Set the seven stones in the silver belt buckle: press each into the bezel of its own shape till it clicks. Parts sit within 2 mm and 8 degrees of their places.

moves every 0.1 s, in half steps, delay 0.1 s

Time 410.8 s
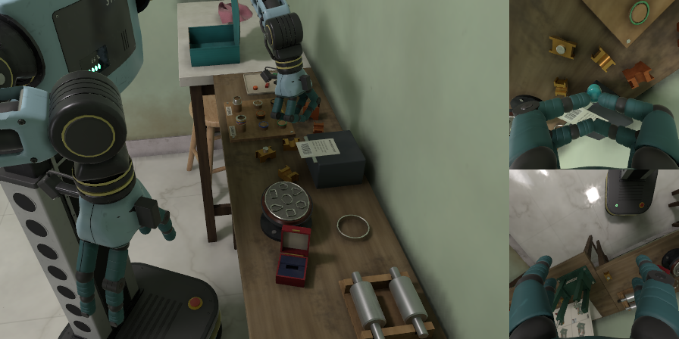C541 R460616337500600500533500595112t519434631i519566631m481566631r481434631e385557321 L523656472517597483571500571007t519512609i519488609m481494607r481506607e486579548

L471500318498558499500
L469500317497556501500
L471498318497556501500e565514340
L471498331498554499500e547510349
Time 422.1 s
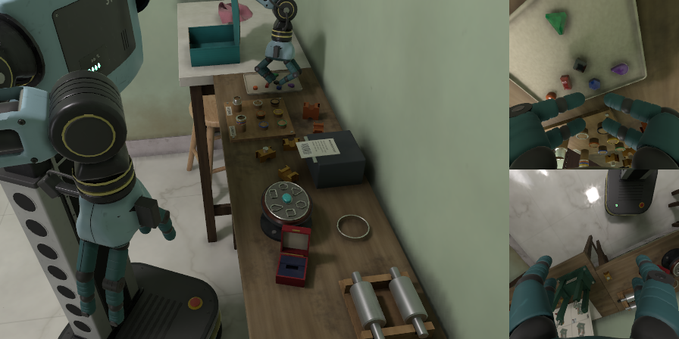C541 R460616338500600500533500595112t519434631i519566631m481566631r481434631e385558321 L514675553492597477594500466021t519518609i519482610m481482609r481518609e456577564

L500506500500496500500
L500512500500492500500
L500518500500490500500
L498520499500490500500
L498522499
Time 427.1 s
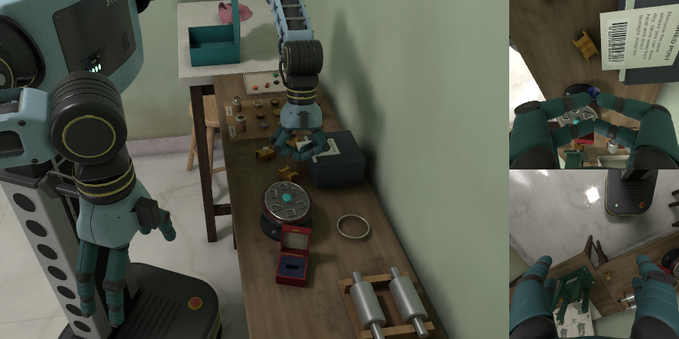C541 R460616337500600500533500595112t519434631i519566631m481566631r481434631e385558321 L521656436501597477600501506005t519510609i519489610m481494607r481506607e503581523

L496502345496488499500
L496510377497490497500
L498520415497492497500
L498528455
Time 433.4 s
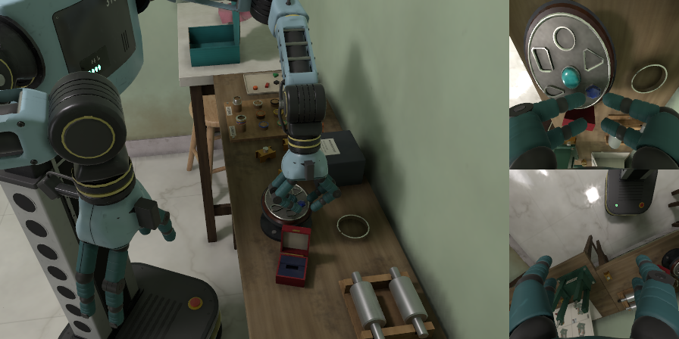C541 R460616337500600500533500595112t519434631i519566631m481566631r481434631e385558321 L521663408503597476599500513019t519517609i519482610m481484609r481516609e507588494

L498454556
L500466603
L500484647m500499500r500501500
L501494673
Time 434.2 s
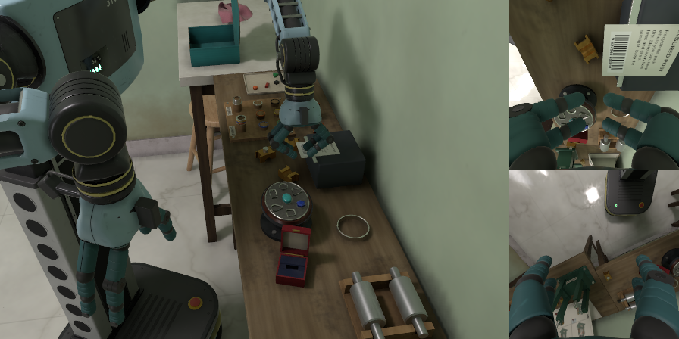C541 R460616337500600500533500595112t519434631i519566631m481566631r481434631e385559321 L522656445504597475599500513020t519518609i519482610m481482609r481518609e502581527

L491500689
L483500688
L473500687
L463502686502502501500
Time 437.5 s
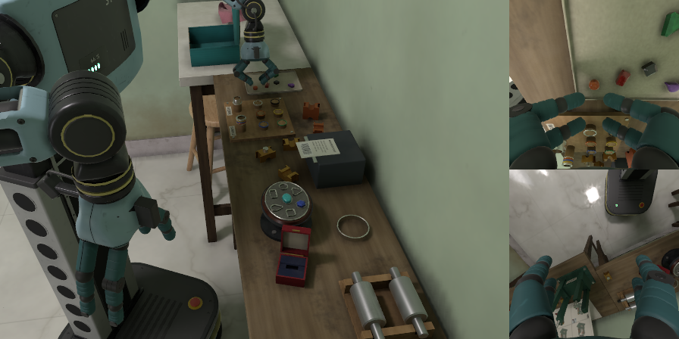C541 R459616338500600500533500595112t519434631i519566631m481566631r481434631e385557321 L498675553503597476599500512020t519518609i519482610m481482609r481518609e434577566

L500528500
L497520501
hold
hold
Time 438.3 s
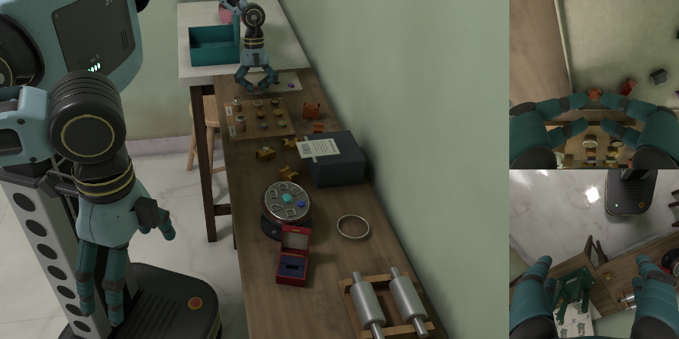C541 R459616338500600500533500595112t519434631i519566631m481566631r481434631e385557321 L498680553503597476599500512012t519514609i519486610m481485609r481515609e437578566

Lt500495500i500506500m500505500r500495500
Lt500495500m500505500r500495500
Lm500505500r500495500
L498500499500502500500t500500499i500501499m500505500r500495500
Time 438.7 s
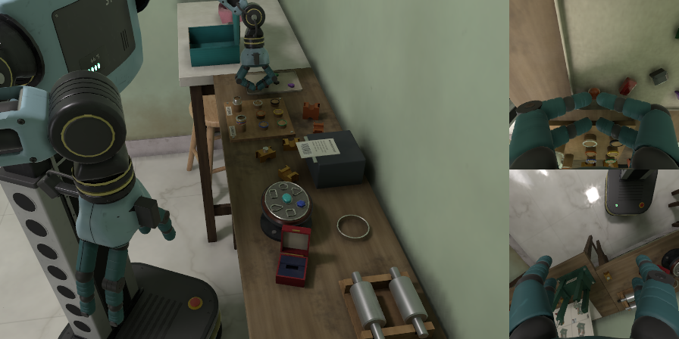C541 R459616338500600500533500595112t519434631i519566631m481566631r481434631e385557321 L498679553503597476599500512004t519510610i519490611m481490609r481510609e437578566

Lt500498499i500502498m500501500r500499500
Lt500496497i500506496m500502498r500498498
Lt500494496i500508494m500504495r500496495
Lt500493495i500510493m500507494r500493494
Lm500506495r500494495
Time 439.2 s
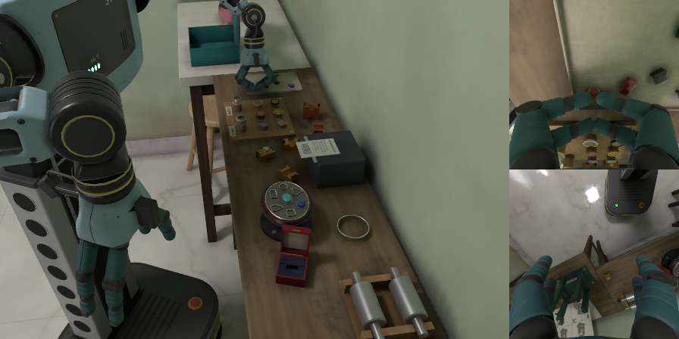C541 R459616338500600500533500595112t519434631i519566631m481566631r481434631e385557321 L498679553503597476599500512004t519510610i519489610m481494607r481506607e437578566

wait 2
L498490499
L499476497500502500500
L497450491500512500500
L497426478500528500500e469490498
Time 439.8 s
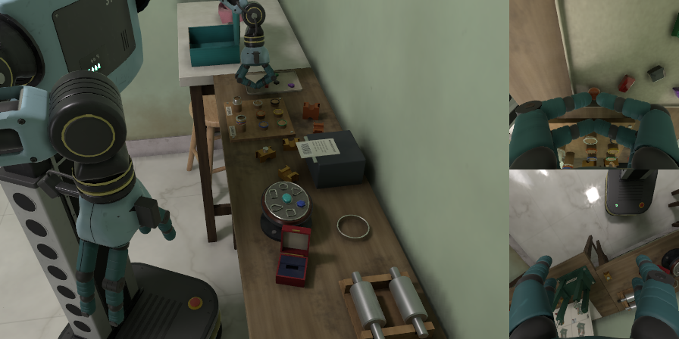C541 R460616338500600500533500595112t519434631i519566631m481566631r481434631e385557321 L498678552503597476599500511004t519510610i519489610m481494607r481506607e436578566

L498402453500552500500e471488499
L505392428500572500500e489490501
L518406399500588500500e528492503
L533430374500598500500e575500503
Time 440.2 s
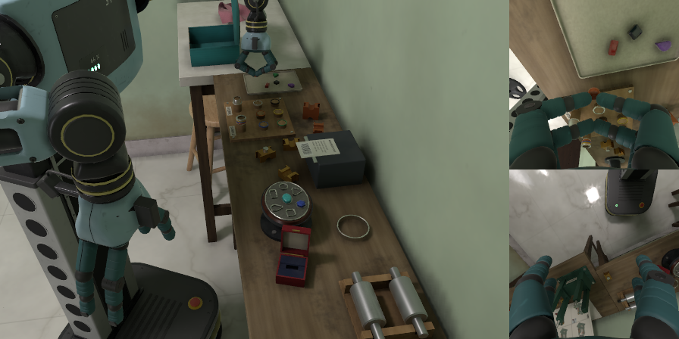C541 R459616338500600500533500595112t519434631i519566631m481566631r481434631e385557321 L498663545496597476599500484004t519510610i519489610m481494607r481506607e432576565

L545460355499602502500e616506500
L554482341499602502500
L556494335497600501500
L557498331498600499500
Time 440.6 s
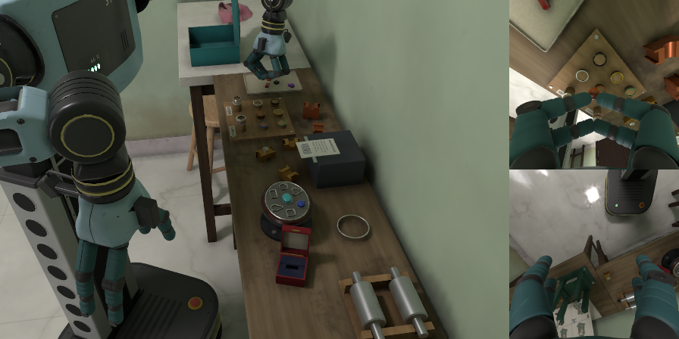C541 R459616338500600500533500595112t519434631i519566631m481566631r481434631e385557321 L505656523484597483575501434004t519510610i519489610m481494607r481506607e447576565

L549498331498600499500
L539498328498600499500
L527498328498600499500e657508391
L515498326498600499500e643506376
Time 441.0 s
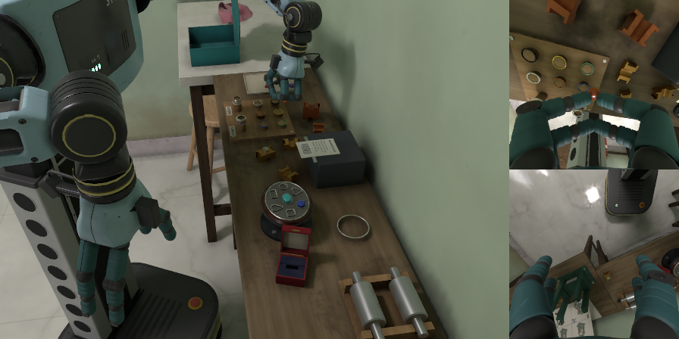C541 R460616338500600500533500595112t519434631i519566631m481566631r481434631e385557321 L513656496476597494530501404004t519510610i519489611m481494607r481506607e475578556

L501498324498600499500e630504359
L488498324498600499500
L480500323498600499500
L475500324498600499500
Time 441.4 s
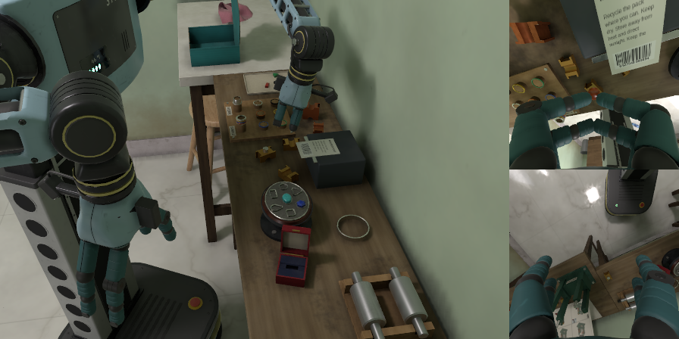C541 R460616337500600500533500595112t519434631i519566631m481566631r481434631e385557321 L514656469476597507475501403004t519510610i519489611m481494607r481506607e497579535

L476500328496598499500
L475500338496594499500
L480506367496578499500
L484514400498562499500
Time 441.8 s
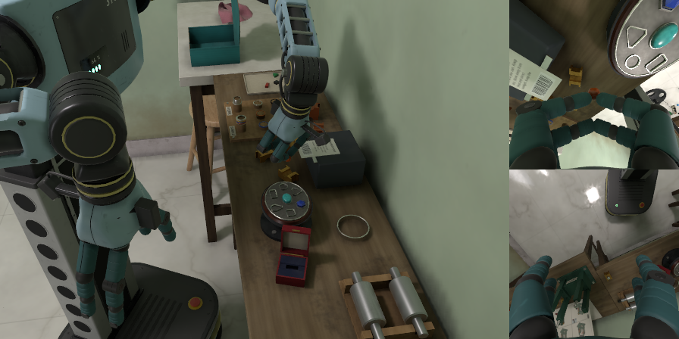C541 R460616337500600500533500595112t519434631i519566631m481566631r481434631e385557321 L511656442482597518429500430004t519510610i519489611m481494607r481506607e507581508

L491526443498538499500
L496532473
L500526494
hold
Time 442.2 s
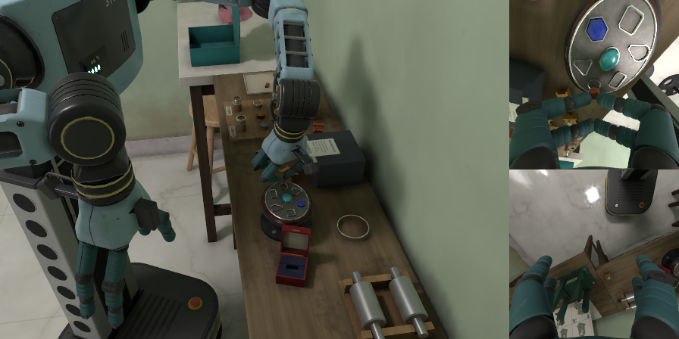C541 R459616337500600500533500595112t519434631i519566631m481566631r481434631e385557321 L509660432487597521415500447004t519510610i519489611m481494607r481506607e508584493

hold
hold
hold
hold
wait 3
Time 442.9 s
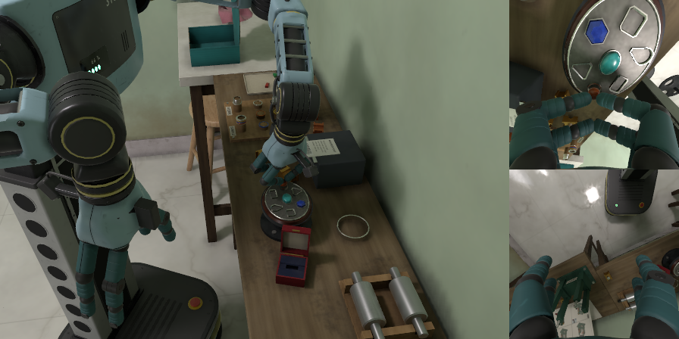C541 R460616337500600500533500595112t519434631i519566631m481566631r481434631e385557321 L509661432487597521415500447004t519510610i519489611m481494607r481506607e508585493

hold
hold
L499498504
Lt500494496i500511492
hold
L499500504
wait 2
L499500502
L499502502500502500500
L498504499
L497506501
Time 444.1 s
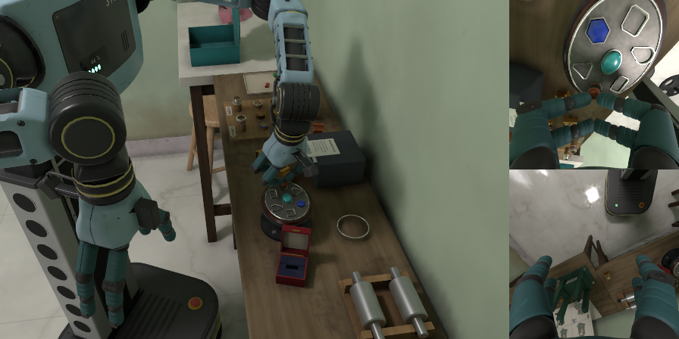C541 R460616337500600500533500595112t519434631i519566631m481566631r481434631e385557321 L510662432487597521415500447004t519510610i519489611m481494607r481506607e508585493

L497506501
L499508502
L499508502
L499508504
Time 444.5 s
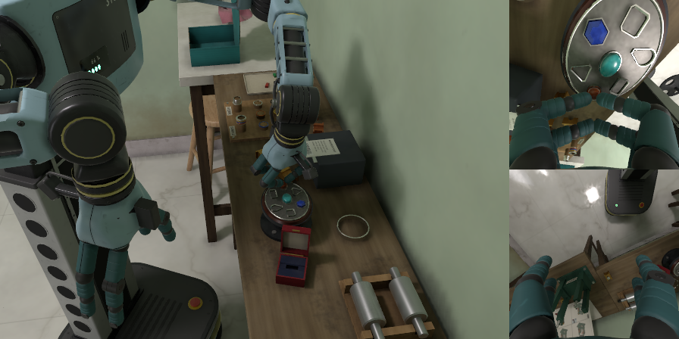C541 R460616337500600500533500595112t519434631i519566631m481566631r481434631e385557321 L509663431487597521415500448004t519510610i519489610m481494607r481506607e508585493

hold
L499504504
hold
hold
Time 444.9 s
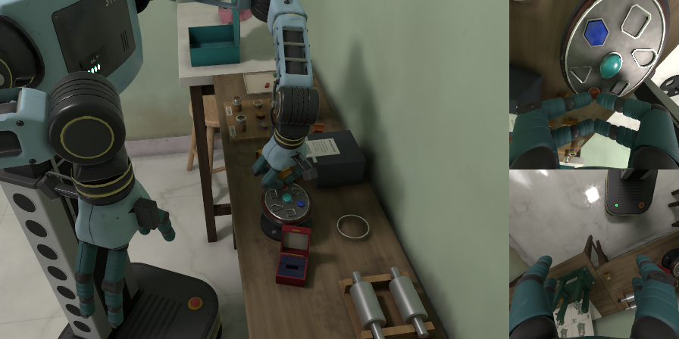C541 R459616337500600500533500595112t519434631i519566631m481566631r481434631e385557321 L509663431487597521415500448004t519510610i519490610m481494607r481506607e507586492

L499508504
L499512504
L499516504
L499518504
L499522504
L499524504
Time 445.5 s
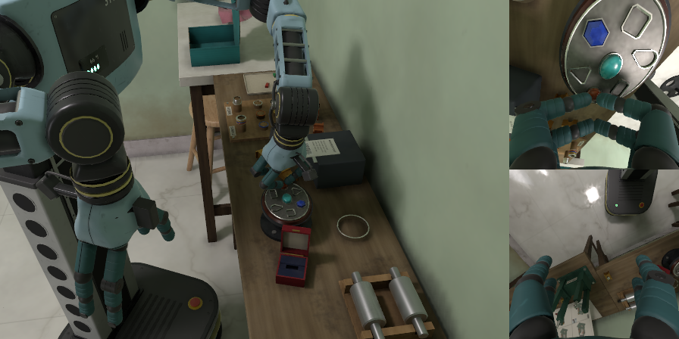C541 R459616337500600500533500595112t519434631i519566631m481566631r481434631e385557321 L509664431488597520415500448005t519510609i519489609m481494607r481506607e507586492

hold
hold
L499514504
L501506504
L501500504
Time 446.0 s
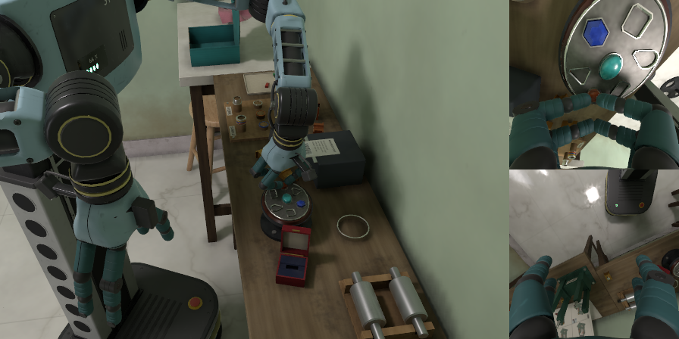C541 R459616337500600500533500595112t519434631i519566631m481566631r481434631e385557321 L509664431488597519415500447005t519510608i519489608m481494607r481506607e507586493

L499494504
L499492504
L499490504
hold
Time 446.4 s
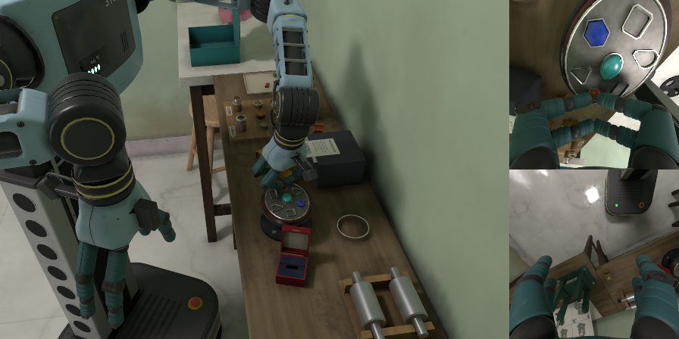C541 R460616337500600500533500595112t519434631i519566631m481566631r481434631e385557321 L510664431487597520415500448005t519511610i519490610m481494607r481506607e507586493

Lt500492495i500510493
hold
hold
Lt500496497i500505496m500502498r500498498
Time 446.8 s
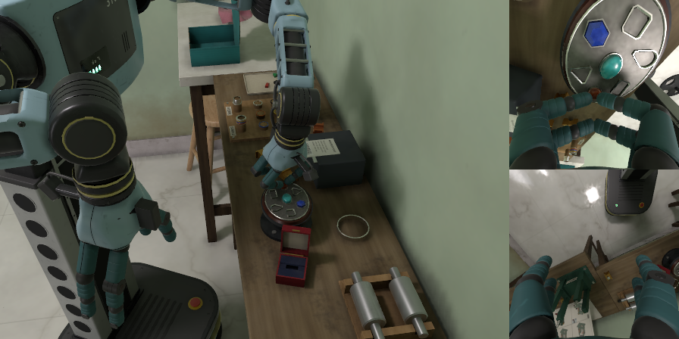C541 R460616337500600500533500595112t519434631i519566631m481566631r481434631e385557321 L510663431487597521415500448004t519510611i519490611m481494607r481506607e507586492

Lt500501500i500500499m500499500r500499500
Lt500503500i500498500m500498500r500502500
Lt500505500i500495500m500496500r500504500
Lt500507499i500492499m500492500r500509500
Lt500504499i500494499m500492501r500508501
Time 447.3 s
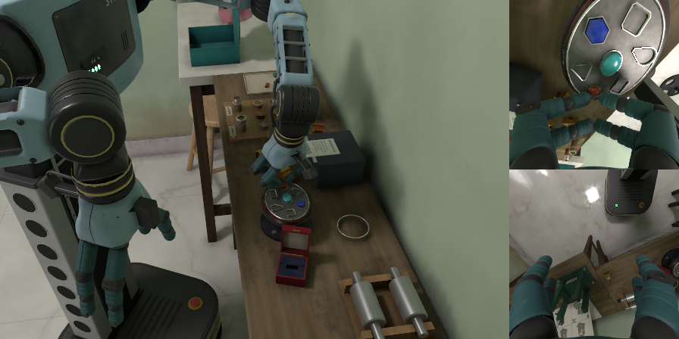C541 R459616337500600500532500595112t519434631i519566631m481566631r481434631e385557321 L509663432487597521415500448010t519514611i519487611m481491607r481508607e508586493

Lt500502499i500497499r500507501
Lr500504501
Lm500498501r500502501
hold
hold
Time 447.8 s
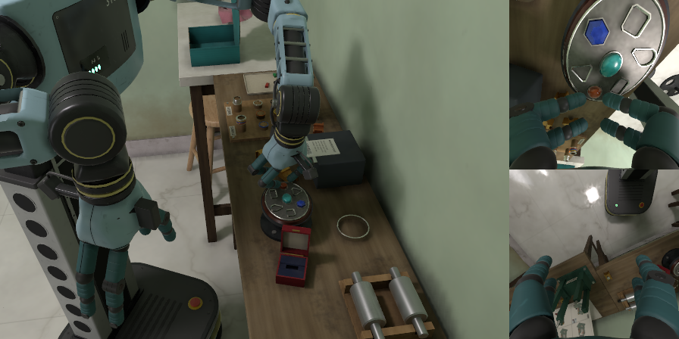C541 R460616337500600500533500595112t519434631i519566631m481566631r481434631e385557321 L510663432487597521415500448018t519517610i519483610m481484609r481516609e508586493

L498478506e503480505
L499458516500498500500t500502499i500498499m500497500r500503500e504474520
L503456556498492499500e505468556
L509468602500486500500t500502500i500498500m500498500r500502500
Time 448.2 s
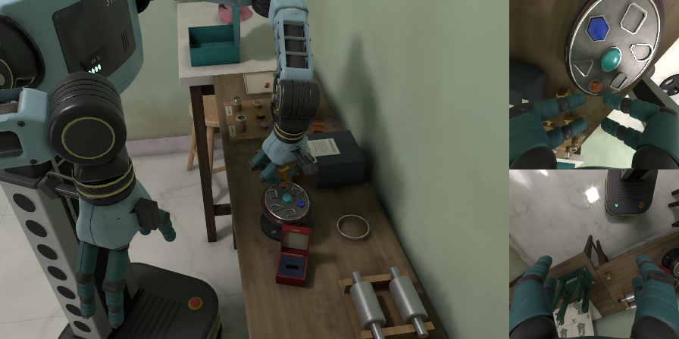C541 R460616337500600500533500595112t519434631i519566631m481566631r481434631e385557321 L510659433487597521415500447019t519518609i519483609m481483609r481517609e508584493

L516484646500480500500i500499500
L518492670500476500500
L520498683500474500500
L519500687502474501500
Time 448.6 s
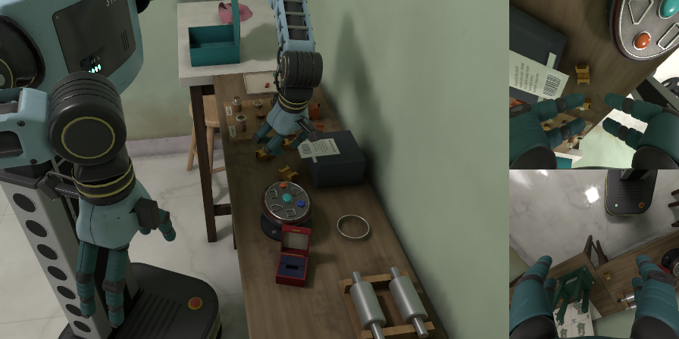C541 R460616337500600500533500595112t519434631i519566631m481566631r481434631e385558321 L512656454486597518421500439022t519519609i519481609m481481609r481519609e507580512

L519500687502474501500
L519500687502474501500
L516500688502474501500
L512500689502474501500
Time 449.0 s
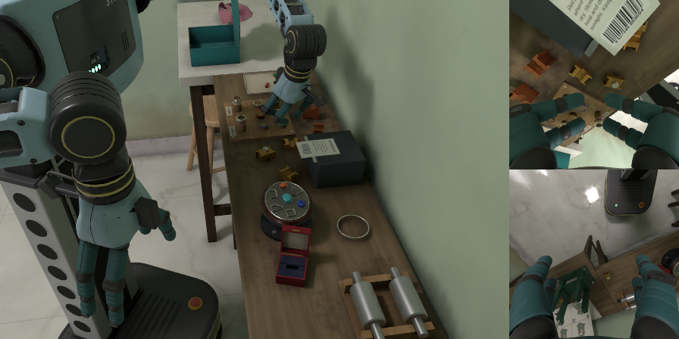C541 R460616337500600500533500595112t519434631i519566631m481566631r481434631e385558321 L515656483483597516431500428022t519519609i519481609m481481609r481519609e495578537

L503500690502476501500
L495500690502476501500
L487500689504476501500
L480500689504474501500
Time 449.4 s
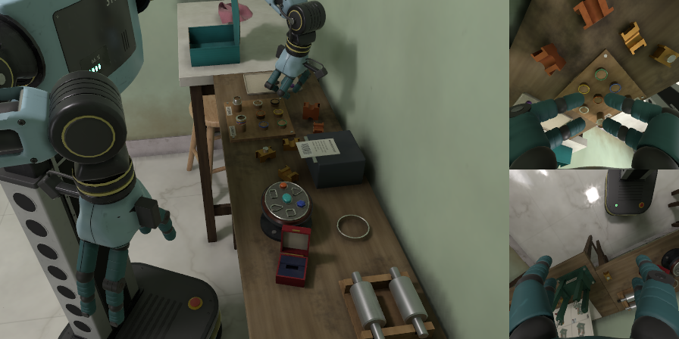C541 R460616338500600500533500595112t519434631i519566631m481566631r481434631e385558321 L516656512481597513441499419022t519519609i519481609m481481609r481519609e477578554

L476500690504474501500
L472500689502474501500e398502534
L470500690502474501500e410502523
L470504688502474501500e427506516
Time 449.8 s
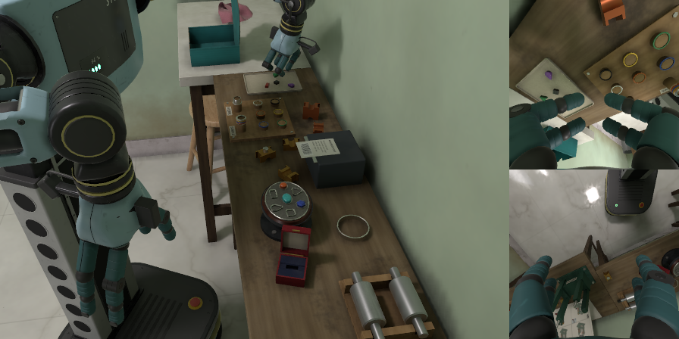C541 R460616338500600500533500595112t519434631i519566631m481566631r481434631e385558321 L513656542479597510453499412022t519519609i519481609m481481609r481519609e460577563

L473524680502474501500
L476548665502474501500
L483574631503476499500
L489588593504480499500
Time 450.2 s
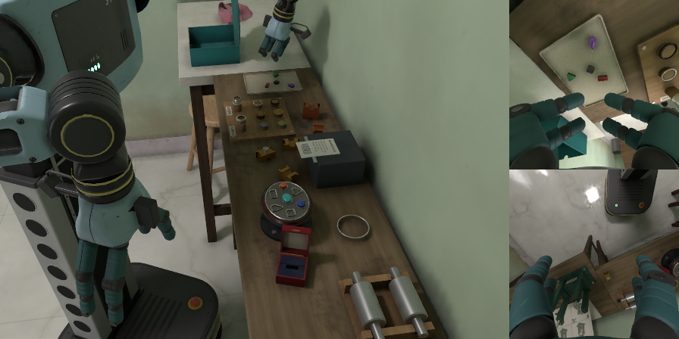C541 R459616338500600500533500595112t519434631i519566631m481566631r481434631e385557321 L509661569477597506467498406022t519519609i519481609m481481609r481519609e451578565

L494580557
L498562533504494499500
L499536516
L498518508
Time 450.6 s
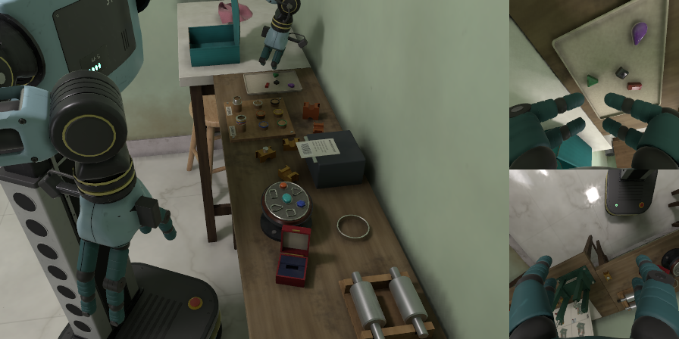C541 R460616338500600500533500595112t519434631i519566631m481566631r481434631e385557321 L509673578476597506474499404022t519519609i519481609m481481609r481519609e457578563

hold
L497500501501500498500
hold
hold
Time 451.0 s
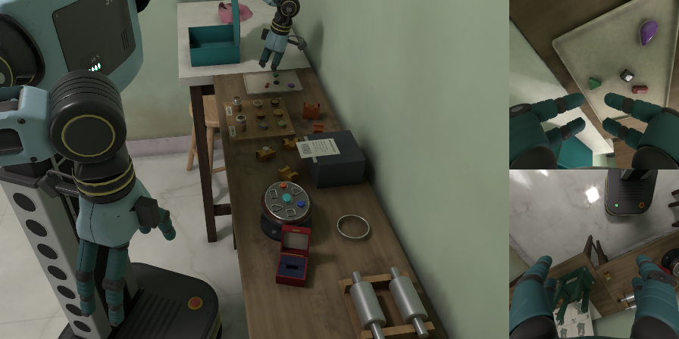C541 R459616338500600500533500595112t519434631i519566631m481566631r481434631e385557321 L508674579476597506474500404022t519519609i519481609m481481609r481519609e459579563

hold
hold
hold
L497500497
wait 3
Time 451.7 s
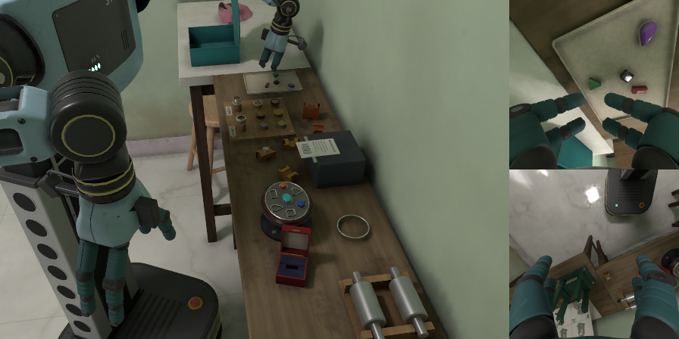C541 R460616338500600500533500595112t519434631i519566631m481566631r481434631e385557321 L508674579477597506474500404022t519519609i519481609m481481609r481519609e459579563

L499510497
L499520497
L499528497
L499528497
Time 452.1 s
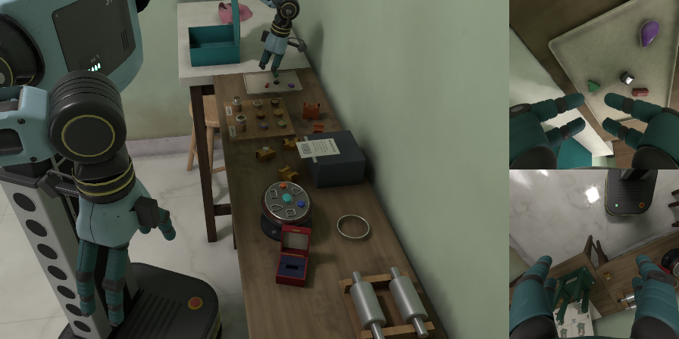C541 R459616338500600500533500595112t519434631i519566631m481566631r481434631e385557321 L508676578476597506474500404022t519519609i519481609m481481609r481519609e460579563

hold
L498510499
hold
Lt500495500i500505500m500505500r500495500
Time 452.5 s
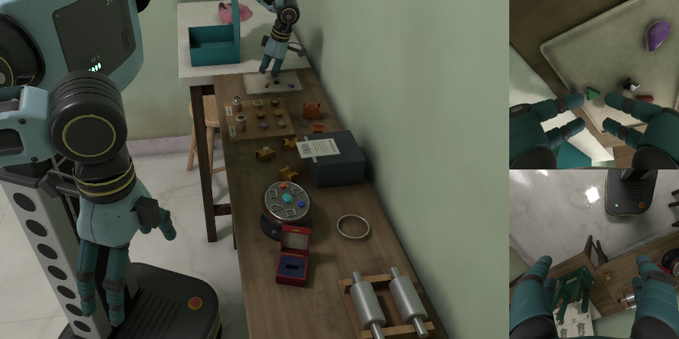C541 R460616338500600500533500595112t519434631i519566631m481566631r481434631e385557321 L508680578476597506474500404022t519519609i519481609m481481609r481519609e462579562

hold
L498498499t500495500i500505500m500505500r500495500
Lt500495500i500505500m500505500r500495500
Lt500495500i500505500m500505500r500495500
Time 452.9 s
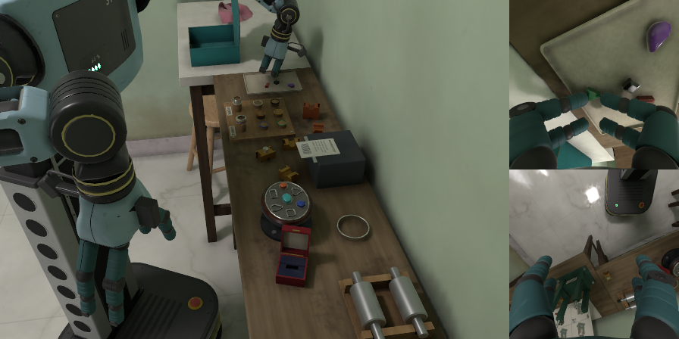C541 R460616338500600500533500595112t519434631i519566631m481566631r481434631e385557321 L509680578477597506474500404012t519514609i519486609m481486609r481514609e462579562

Lt500495500i500505500m500505500r500495500
Lt500495500i500505500m500505500r500495500
Lt500500499i500500499m500505500r500495500
Lm500505500r500495500
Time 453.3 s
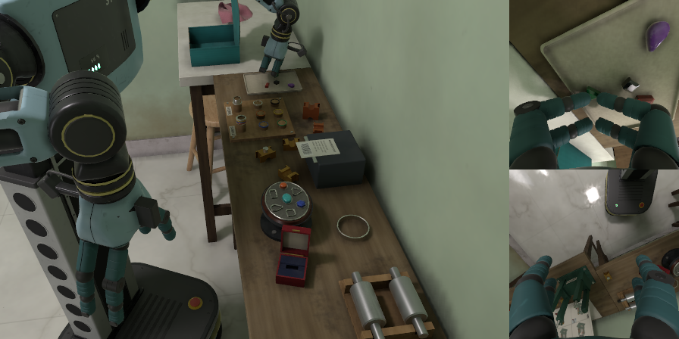C541 R459616338500600500533500595112t519434631i519566631m481566631r481434631e385557321 L508679578477597506474500404006t519510611i519488611m481491609r481509609e462579562

Lt500497498i500504497m500501499r500499499
Lt500495497i500507496m500503496r500497496
Lt500493496i500509495m500506494r500494494
Li500510494
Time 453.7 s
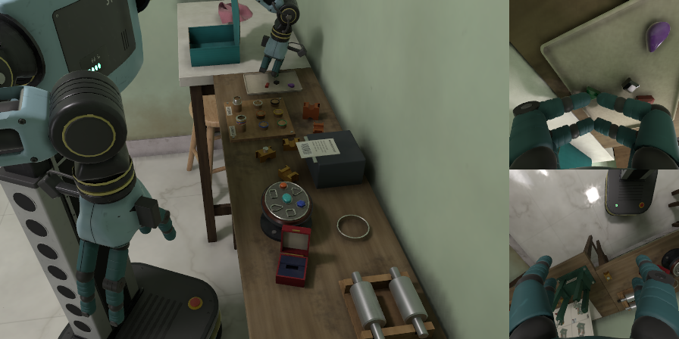C541 R460616338500600500533500595112t519434631i519566631m481566631r481434631e385557321 L509680578477597506474500404006t519510610i519488610m481494608r481506608e462579562

hold
hold
L497490501
L496478499
L497454491
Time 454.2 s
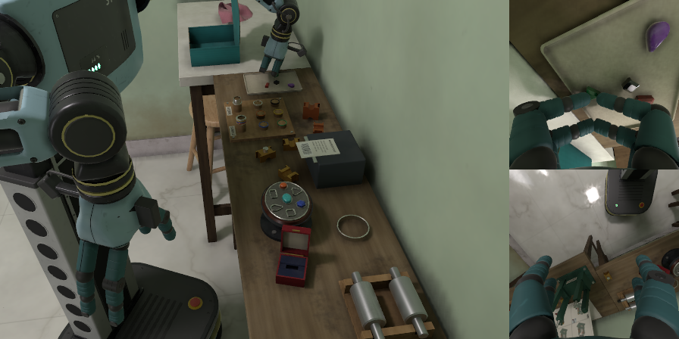C541 R460616338500600500533500595112t519434631i519566631m481566631r481434631e385557321 L508679578477597506474500404006t519510610i519488610m481494607r481506607e462579562

L499432479
L500406456500502500500
L502390429
L507400393500504500500
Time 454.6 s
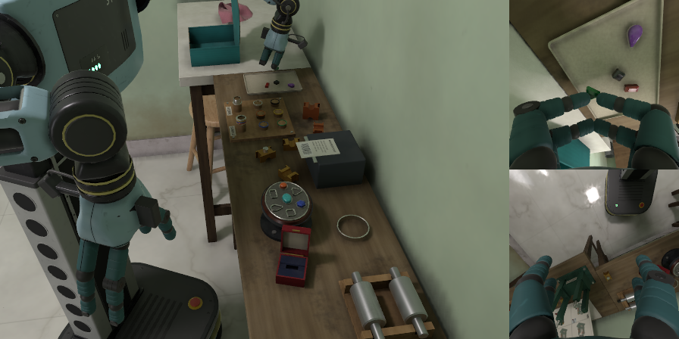C541 R460616338500600500533500595112t519434631i519566631m481566631r481434631e385557321 L509671576477597506473500404006t519510610i519488610m481494607r481506607e456578564

L513424363
L517456339499504502500
L518478327499504502500
L518492321
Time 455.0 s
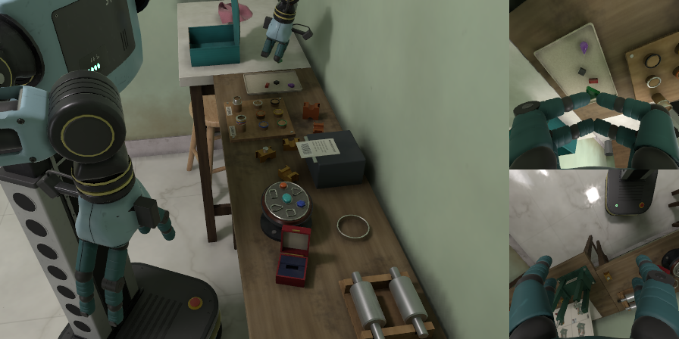C541 R459616338500600500533500595112t519434631i519566631m481566631r481434631e385557321 L511657557478597507472501404006t519510610i519488610m481494607r481506607e452576565

L519498319497504501500
L517500318497504501500
L515500318
L513500319497504501500i500511492
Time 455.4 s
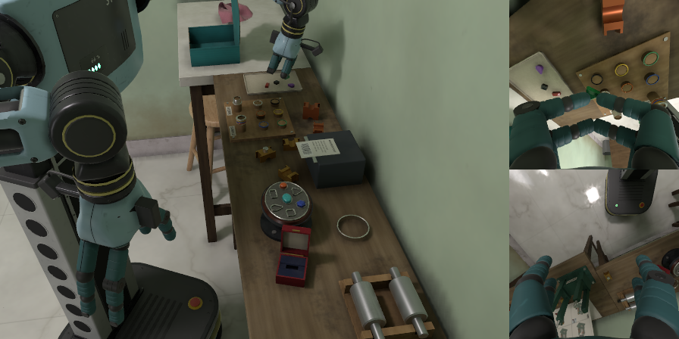C541 R460616338500600500533500595112t519434631i519566631m481566631r481434631e385557321 L514656529477597508469501405006t519510610i519488610m481494607r481506607e465577561

L509500318e613506432
L503500318498504499500e613500417
L498498318
L496498320498504499500
